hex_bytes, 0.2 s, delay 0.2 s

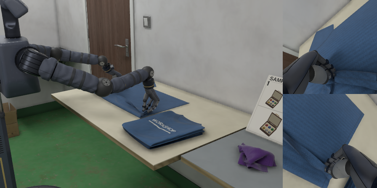R 11 664 1668, -40 87 -29, 70 50 51, 0, tips 15 37 125, 22 51 126, 4 52 126, -12 47 122, -28 49 109. L -184 662 2114, -3 100 -2, -81 -3 -58, 0, tips 15 -40 124, 23 -50 126, 3 -49 125, -12 -47 122, -28 -49 109. Base. Camera 1489, -1 32 95, 100 2 0

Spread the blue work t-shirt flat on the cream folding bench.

8058237E477D7FF80C9F37FA71F8188058957FB80389980580A86A7FB80D85D7F88027D47FB8357F0801A057FC8ED81B7FC7488027FF7877FF80A7967FB80D79C7F8800800800
